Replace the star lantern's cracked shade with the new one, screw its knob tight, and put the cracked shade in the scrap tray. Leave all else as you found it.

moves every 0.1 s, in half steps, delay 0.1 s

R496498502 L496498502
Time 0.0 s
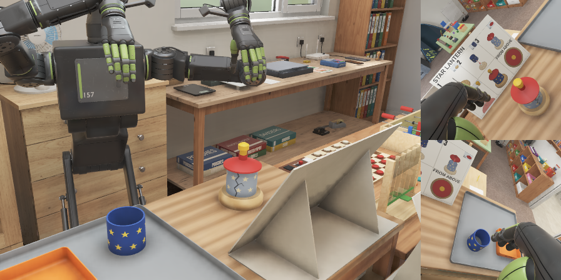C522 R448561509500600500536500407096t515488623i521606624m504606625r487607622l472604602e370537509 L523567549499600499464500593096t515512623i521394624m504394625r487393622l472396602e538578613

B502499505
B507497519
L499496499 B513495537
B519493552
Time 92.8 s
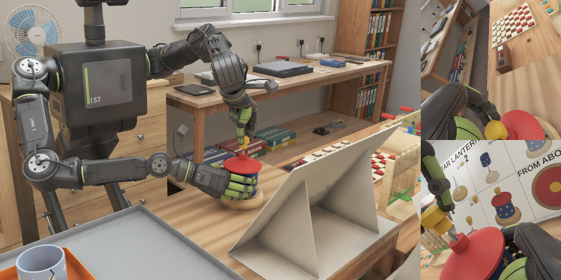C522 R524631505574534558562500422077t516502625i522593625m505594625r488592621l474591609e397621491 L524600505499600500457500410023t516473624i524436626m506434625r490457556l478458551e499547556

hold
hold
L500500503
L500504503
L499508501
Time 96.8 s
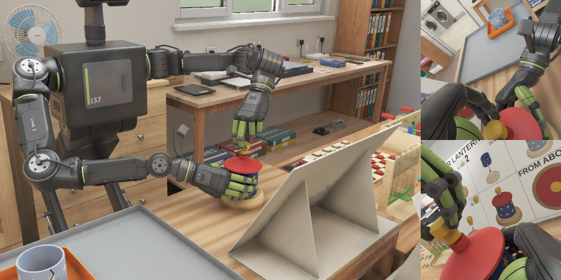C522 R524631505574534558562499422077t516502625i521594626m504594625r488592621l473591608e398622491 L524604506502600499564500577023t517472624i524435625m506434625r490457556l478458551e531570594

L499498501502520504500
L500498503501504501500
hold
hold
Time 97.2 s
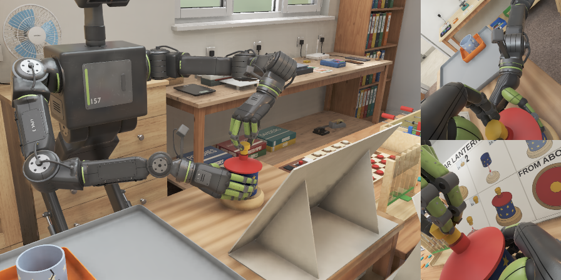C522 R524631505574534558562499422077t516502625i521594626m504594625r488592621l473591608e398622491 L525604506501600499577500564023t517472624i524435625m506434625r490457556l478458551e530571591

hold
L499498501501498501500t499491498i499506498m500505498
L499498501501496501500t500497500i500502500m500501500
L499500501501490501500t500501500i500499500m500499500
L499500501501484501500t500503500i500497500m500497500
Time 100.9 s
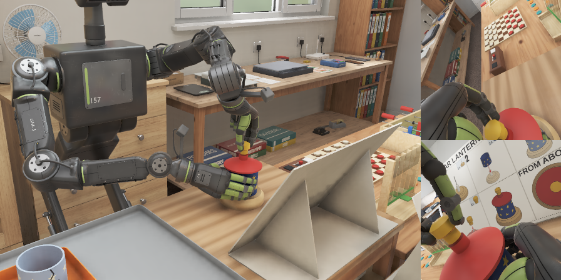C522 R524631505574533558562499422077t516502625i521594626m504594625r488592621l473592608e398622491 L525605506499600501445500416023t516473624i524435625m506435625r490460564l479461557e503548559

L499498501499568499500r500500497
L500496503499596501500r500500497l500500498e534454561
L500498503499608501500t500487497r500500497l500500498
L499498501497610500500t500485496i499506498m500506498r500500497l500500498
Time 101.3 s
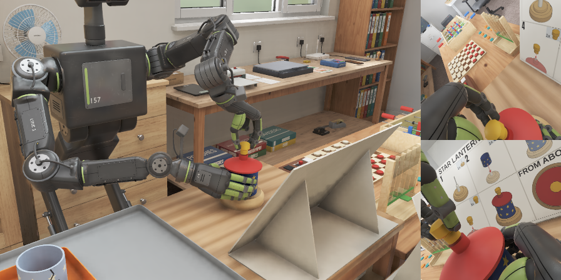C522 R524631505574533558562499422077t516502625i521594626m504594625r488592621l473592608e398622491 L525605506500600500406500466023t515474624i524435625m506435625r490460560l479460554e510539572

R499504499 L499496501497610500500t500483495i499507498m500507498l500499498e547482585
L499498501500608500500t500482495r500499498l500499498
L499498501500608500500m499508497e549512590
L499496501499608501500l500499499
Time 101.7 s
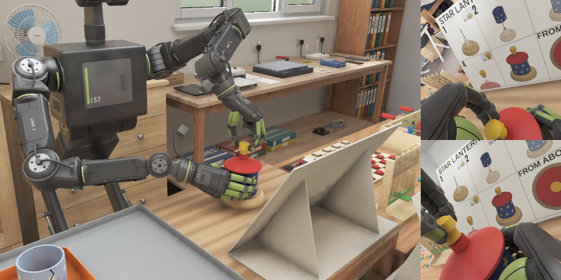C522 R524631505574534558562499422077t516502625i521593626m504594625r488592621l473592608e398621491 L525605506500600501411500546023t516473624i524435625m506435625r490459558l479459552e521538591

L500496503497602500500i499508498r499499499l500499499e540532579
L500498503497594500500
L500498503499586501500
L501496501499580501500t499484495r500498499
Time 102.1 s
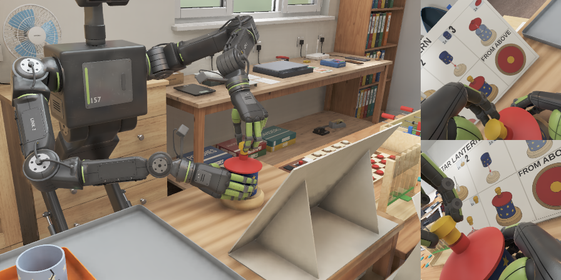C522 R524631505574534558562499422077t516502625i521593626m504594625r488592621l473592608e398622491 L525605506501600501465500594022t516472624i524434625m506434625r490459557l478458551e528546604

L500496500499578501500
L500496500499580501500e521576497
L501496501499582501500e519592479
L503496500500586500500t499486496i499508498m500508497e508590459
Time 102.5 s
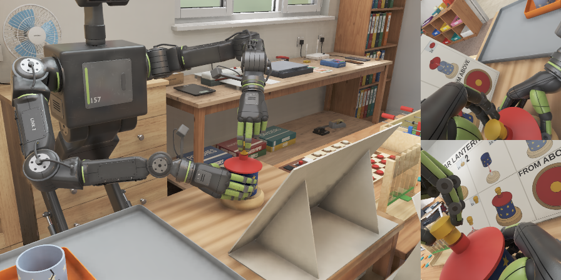C522 R524631505574534558562499422077t516502625i521593626m504594625r488592621l473592608e398621491 L525605506501600500524500597023t515472624i524434625m506434625r490457556l478458551e532561605

L501498501500596500500t499484495i499509497m500509496e495570431
L499498501501594501500
L499498501500560503500
L499496501501520501500m500509497
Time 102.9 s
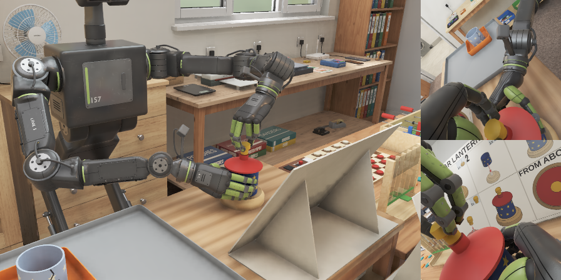C522 R524631505574533558562499422077t516502625i521593626m504594625r488592621l473592608e398621491 L525605506500600499575501566022t515472624i524435625m506434625r490457556l478458551e530571592

Lt499487496i498507498m500508497
Lt500486496i498508498m500509497
Rt497529498m501492500r499495501 Lt500489497i499506498m500507497
Lt500497499i500502499m500502499
L499498501500496500500t500501500i501499500m500499500
L497498500500492500500t500503500i500497500m500497500
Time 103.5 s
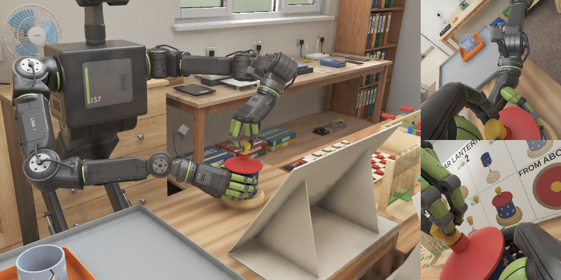C522 R524631505574534558562499422077t516502625i521593626m505594625r488592622l473592608e398621491 L525605506500600500576500565024t514472624i524433625m506433625r490457556l478458551e530571592

L497496500501484499500t500505500i500495500m500495500
L497498500501470499500t500506500i500495500m500494500r500501502l500500503
L497498500500456500500t501504500i500497500m500497500r500502506l500501504
L497498500500434500500r500501504l501502506e511484548
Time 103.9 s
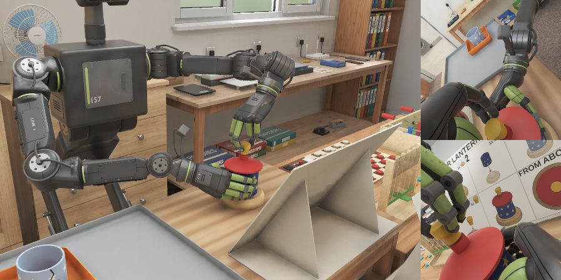C522 R524631505574534558562499422077t516502625i521593626m505594625r488592622l473592608e398621491 L525605506500600500564500577036t514478624i524428625m506427626r490458557l478458553e532571597

L497498500500416500500r500503504l500501503e508466553
L497496500500412500500r500502504l500500502
L494498500500414500500l500500502
L496498499500416500500
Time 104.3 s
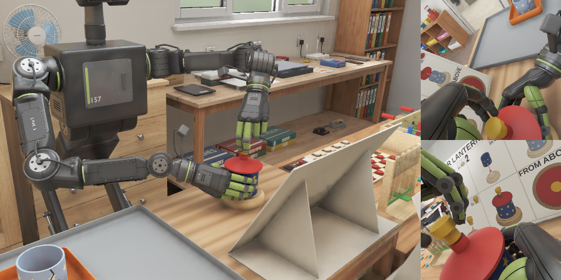C522 R524631505574534558562499422077t516502625i521593626m505594625r488592622l473592608e398621491 L525605506501600500509499600037t515479624i524427625m506427626r490461564l478460557e533564606

L496498499500414500500r500499501e492464490
L496496499500412500500r500499501e487456472
Rm499492500r500496500 L496496499500406500500r500499501
L499498499500396500500l501501501
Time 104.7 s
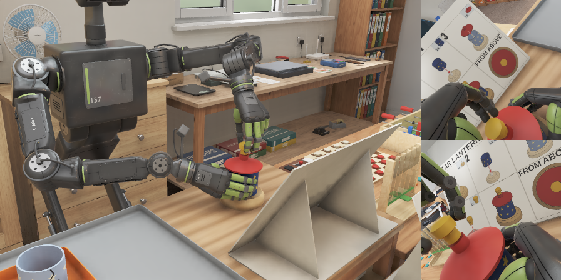C522 R524631505574534558562499422077t516502625i521593626m505594625r488592622l473592608e398621491 L525605506500600500446500584037t515479624i524427625m506427626r490460565l478460558e531556601

L499500499501390501500r500500501e469474415
L496498499503388500500
L496498499503388500500
L496500499503390500500e447488406
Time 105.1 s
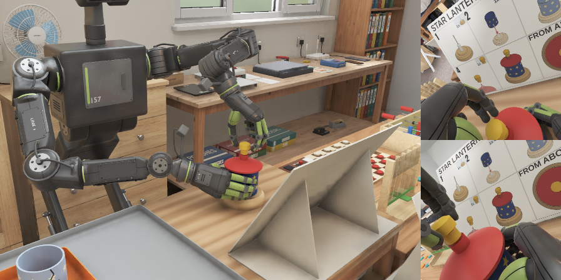C522 R524631505574534558562499422077t516502625i521593626m504594625r488592622l473592608e398621491 L525605506500600500402500518037t515479624i524427625m506427626r490460566l479461559e523552582

L496500502503390500500e431468409
L496496502503390500500e426472415
L497494500503394500500
L497498500503402500500e445530429
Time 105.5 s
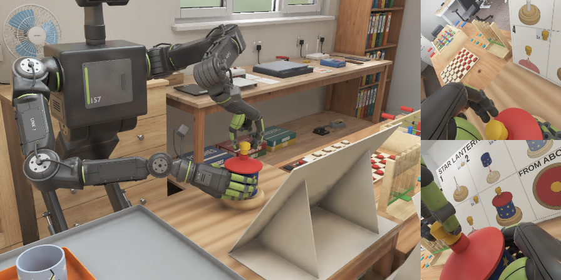C522 R524631505574534558562499422077t515502625i521593626m504594625r488592622l473592608e398621491 L525605506500600500420500440037t515479624i524427625m506427626r490460566l479461559e509549565

L496502502501418501500e446520443
L497498500499456499500
hold
hold
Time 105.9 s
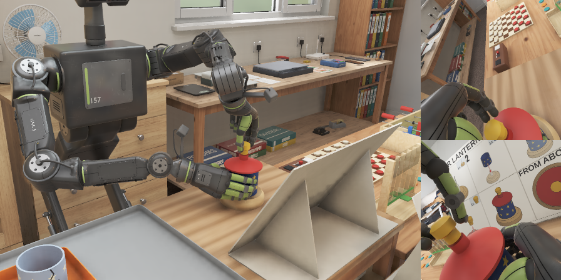C522 R524631505574533558562499422077t516502625i521593626m504594625r488592622l473592608e398622491 L525605506500600500458500409037t515479624i524427625m506427626r490460566l479461559e502551557

hold
L499498501t500493501i499508501m500509500
Lt500499500i499501500m500502499
L499498501500502500500t501492499i499504499m500505499r500500498l500500499
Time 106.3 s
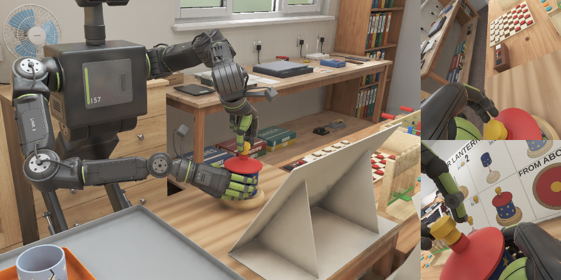C522 R524631505574534558562499422077t516502625i521593626m504594625r488592622l473592608e398622491 L525605506500600500457500410030t515476624i524431626m506431626r490460566l479461559e502551558

L499498501500506500500t500500499i500506500m500505500r500499500l500500501
L499498501500512500500t500501500i500504500m500504500l500500501
L499496501500518500500i500504500r500500501
L497498500500526500500t500493499i500501499m500501499r500500499l500500499
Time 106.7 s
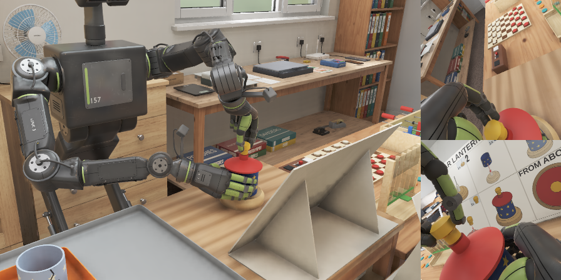C522 R524631505574534558562499422077t516502625i521593626m504594625r488592622l473592608e398622491 L525605506500600500451500413026t515476624i523435626m506435625r490459566l479461560e503550559

L497498500500538500500t501487497i499505498m500505498r500500497l500500497e510476519
L499498501499566501500t501485497i499507498m500507498l501500497
L499498501499594501500t500489498i499506498m500505498r500500497e534454561
L499496501499608499500t500488497i499507498m500506498r500500497l501499497
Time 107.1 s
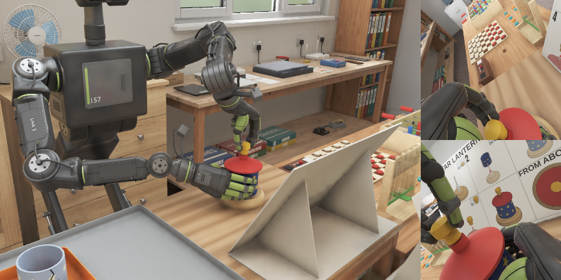C522 R524631505574533558562499422077t516502625i521593626m504594625r488592622l473592608e398621491 L525605506499600500421500439023t516474624i523435625m506436625r490460563l479461557e508542568

L499496501499608499500t500486497i499508498r500500497
L499496501499608501500t500484496m500507497r500500497l500500498e547484585
L499496501499610501500t500483495i499509497m500508497r500500497l500500498
L499498501497610500500l500500498e549512592
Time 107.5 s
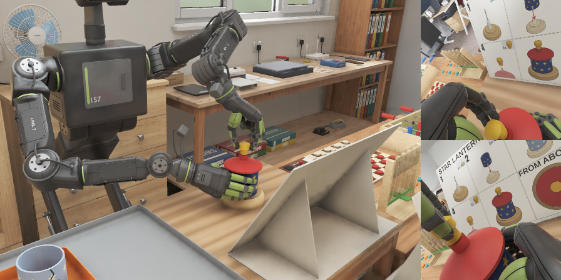C522 R524631505574533558562499422077t515502625i521593626m504594625r488592622l473592608e398621491 L525605506500600501402500517023t516473624i523435625m506436625r490460560l479460554e519538586

L499496501497608500500r500499497l500499498
L499496501499600499500
L499496501497592500500e530536559
L499496501499586501500r499499499l500499499
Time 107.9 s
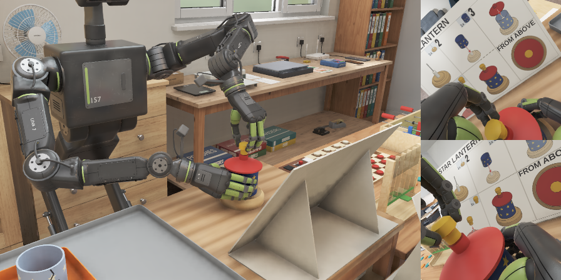C522 R524631505574534558562499422077t515502625i521593626m504594625r488592621l473592608e397621491 L525605506501600501443500582023t516473624i524435625m506435625r491459557l479459552e527544602

L501496501499582501500
L500496500499578501500e521556513
L501496501499580501500e521578497
L501496501499582501500e517592481
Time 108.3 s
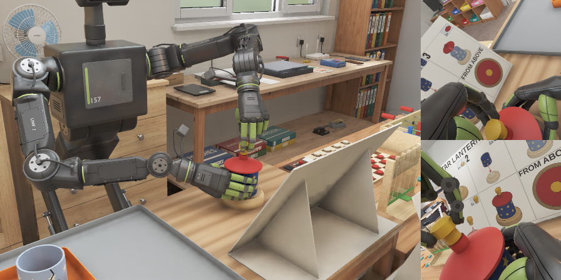C522 R524631505574534558562499422077t515502625i521593626m504594625r488592621l473592608e398622491 L525605506501600500501500600023t516473624i524435625m506435625r490458556l478458551e532557606

L501496501500586500500e506586460
L501496501501596501500e492568434
L500498503500594503500
L499498501500560503500
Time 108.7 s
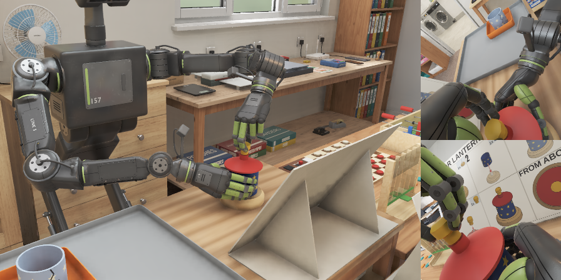C522 R524631505574534558562499422077t516502625i521593626m504594625r488592621l473592608e398622491 L525605506501600499564500577023t516472624i524434625m506435625r490458556l478458551e531571594

Rt496529497i499482500r501496500 Lt499485496r500499499
hold
R496506499 L500496503501500501500
L499496501
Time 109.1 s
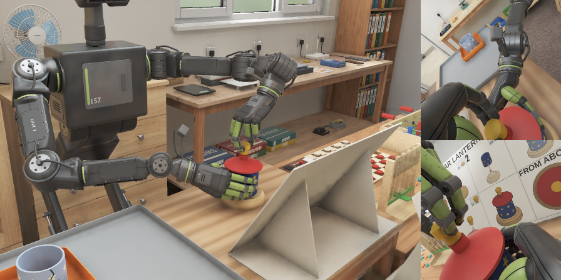C522 R524631505574534558562499422077t515502625i521593626m504594625r488592621l473592608e398622491 L525605506500600499576500564023t516472624i524434625m506435625r490457556l478458551e530571591

hold
L497498500500500500500
hold
hold
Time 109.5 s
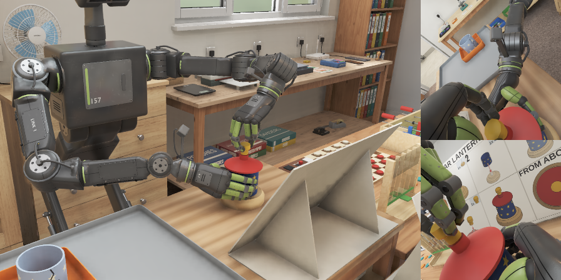C522 R524631505574534558562499422077t515502624i521593626m504594625r488592621l473592608e398622491 L525605506500600498577501564023t516472624i524434625m506435625r490457556l478458551e530571591

hold
L497498500500500500500
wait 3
L499496501501498501500t499487496i499509498
L499496501503496500500t499494498i500504499m500504498
L499496501503492500500t500501500i500499500m500499500
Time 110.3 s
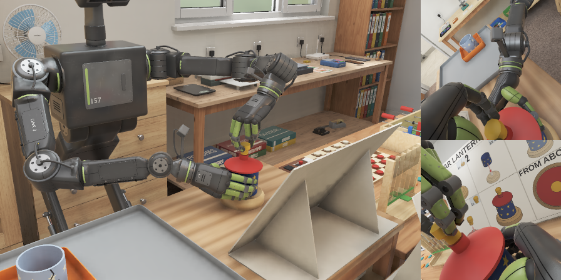C522 R524631505574533558562499422077t516502624i521593626m504594625r488592621l473592608e398622491 L525605506500600499576500565023t515473624i524434625m506435625r490457556l478458551e530571591

L499496501500486500500t500503500i500497500m500498500
L499496501500472500500t500504500i499496500m500496500
R494504497 L499498501500456500500t500505500i499495500m500494500r500502502l500501501
L499498501500436500500m500494500r500502506l500501503e511480550
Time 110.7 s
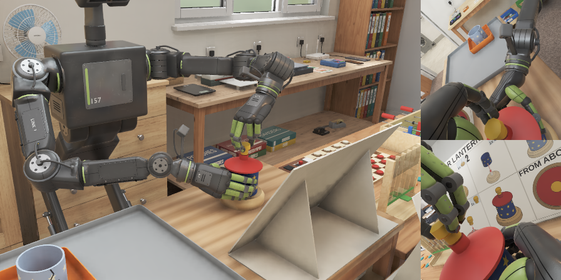C522 R524631505574534558562499422077t515502624i521593626m504594625r488592621l473592608e398622491 L525605506500600500561500579032t515477624i523429625m506430625r490458556l478459551e532571597

L497498500500418500500i500498500m500497500r500501505l500501503
L494496500500412500500r500500503l501502505
L494496500500414500500m500501500r500499504l500501503
L496498499500416500500l500500503e496464507
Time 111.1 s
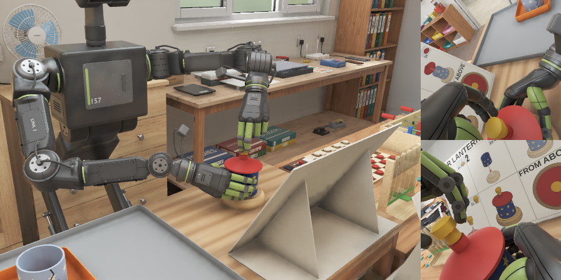C522 R524631505574534558562499422077t515502624i521593626m504594625r488592621l473592608e398622491 L525605506501600500502500600037t515479624i523428625m506427625r490459562l478461556e533565606

L496498499500414500500r500500502l500500502
L496496499500412500500r500500502l501501502e487458472
L496498499501406501500l501500501
L496498499501398501500r500501501l501500501e477466433
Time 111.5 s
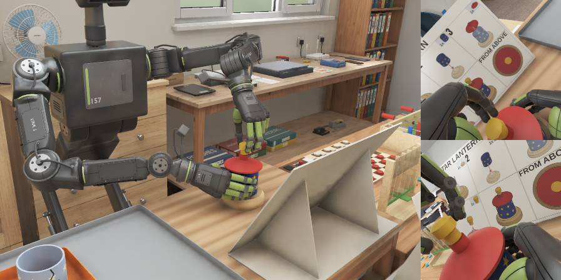C522 R524631505574534558562499422077t515502624i521593626m504594625r488592621l473592608e398622491 L525605506500600500439500580037t515479624i523428625m506427625r490459565l479461559e531556601

L496498499501392499500r500501501
L499496499501388499500
L499498499503388500500e455488403
L494500500503390500500e448490405
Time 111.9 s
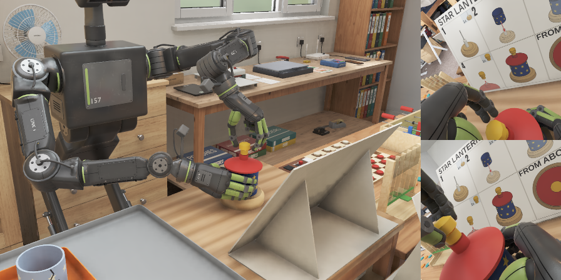C522 R524631505574534558562499422077t515502624i521593626m504594625r488592621l473592608e398622491 L526605506500600499400500510037t515479624i523428625m506427625r490460566l479461559e523552583

L493500502503388500500e433472407
L496500502504390501500e426474412
L496494499503396500500
L496498499500404500500e448528432
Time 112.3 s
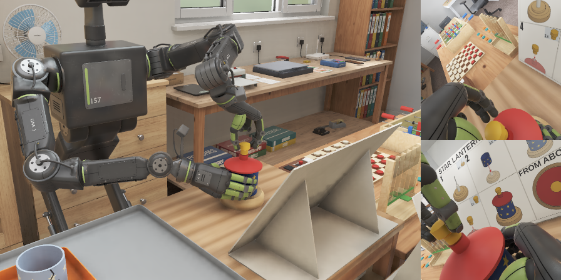C522 R524631505574533558562499422077t515502624i521593626m504594625r488592621l473592608e398622491 L525605506500600500425500434037t515479624i523428625m506427625r490460566l479461559e509549565

L499502501501416501500e445520442
L499498501500450500500
L497494500500484500500
hold
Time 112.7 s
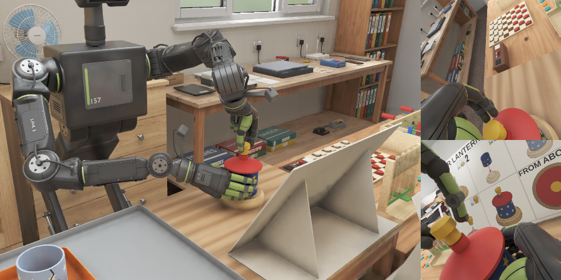C522 R524631505574534558562499422077t515502624i521593626m504594625r488592621l473592608e398622491 L525605506499600500458500409037t515479624i523428625m506427625r490460566l479461559e502551557

hold
L497498500t500496501i500506500m500506500
L496498502499502499500t500500501i500501500m500501500
Rm500492499r499496500 L496498502499504499500t500493499i500503499m500504499r500500499l500500499
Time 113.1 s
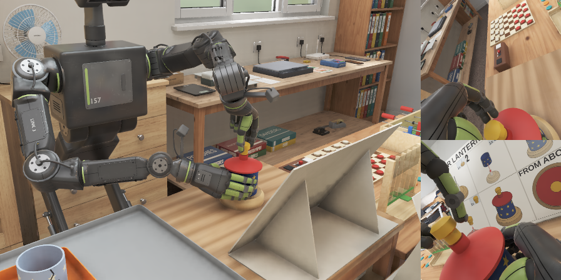C522 R524631505574533558562499422077t515502624i521593626m504594625r488592621l473592608e398622491 L525605506499600500457500410032t515477625i523431625m506431625r490460566l479461559e502551558

L499498501500506500500t500495500i500505500m500505500r499500500l500500501
L497498500500510500500i500504500m500505500r500500501
L499498501500516500500t500502500i500503500m500504500r500500501
L499498501500526500500t500497499i500501500m500501499l500500499e505482512
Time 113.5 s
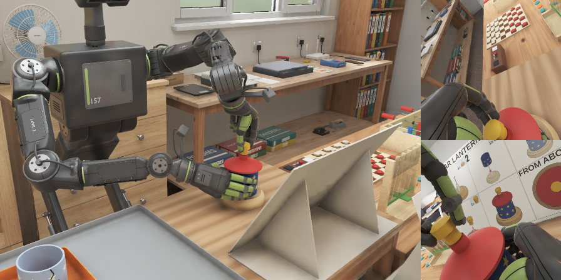C522 R524631505574533558562499422077t515502624i521593626m504594625r488592621l473592608e398622491 L525605506499600500450500413026t516475625i524434625m506434625r490460567l479461560e503550559

L497498500500538500500t500489497i500504499m500504498r500500497l500500498
L497496500500566500500t501482495i499507498m500506497l501500497
L499498501499596499500t501481495i499508498m500508497r500500497
L499496501497608500500i499508498r500500497l501499497e542456576
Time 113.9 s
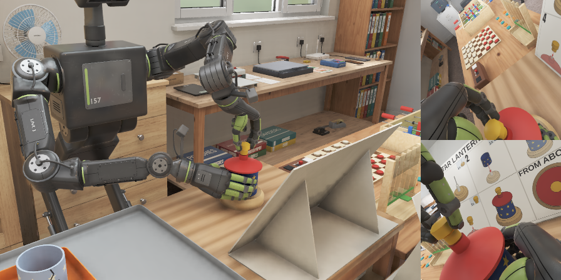C522 R524631505574533559562499422077t515502624i521593626m504594625r488592621l473592608e398622491 L525606506500600500415500447023t516473624i524435625m506435625r490460564l479461557e508543568

L499496501499610501500r500500497
L499496501500610500500t500483495r500500497l500500498e546482587
L499496501499608499500r500500497l500500498
L499496501497608500500e549512592
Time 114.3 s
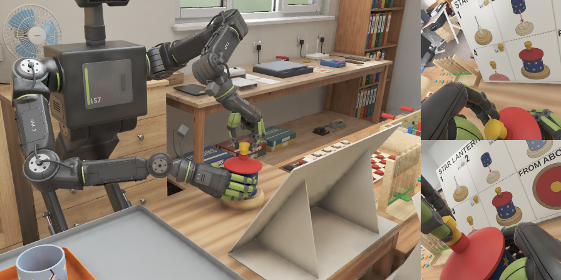C522 R524631505574533558562499422077t515502624i521593626m504594625r488592621l473592608e398622491 L525606506500600501404500527023t516472624i524435625m506435625r490460560l479460554e518538586

L499496501499608501500r500499497l500499498
L499496501499600501500
L500496500497594500500e531536561
L500496500497586500500r500499499l500499498
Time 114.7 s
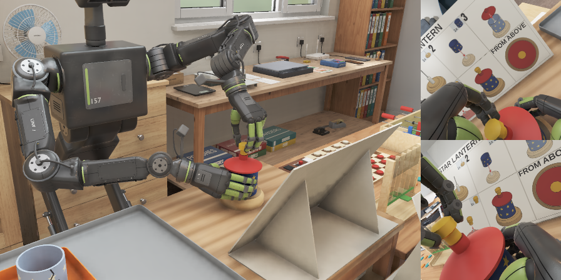C522 R524631505574534558562499422077t515502624i521593626m504594625r488592621l473592608e397622491 L525606506501600501450500587023t516472624i524434625m506435625r490459557l478459552e527545602

L500496500499580501500
L500496500499578501500e522560514
L500496500499580501500i498509497r499499499e521578500
L501496501499582501500e517590478
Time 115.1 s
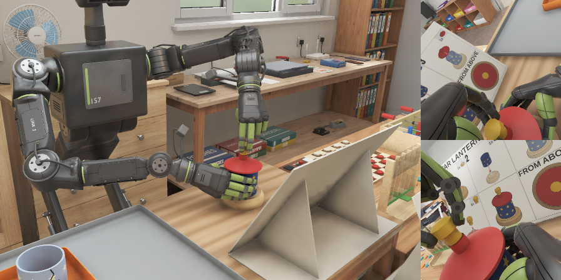C522 R524631505574534558562499422077t515502624i521593626m504594625r488592621l473592608e397622491 L525606506501600500509500600023t516472624i524434625m506435625r490458557l478458551e532557606

L501496501500586500500e508590456
L501496501501596501500
L500496500500596503500
Rt497530498i500483501r500495500l499500500 L497496500500560503500
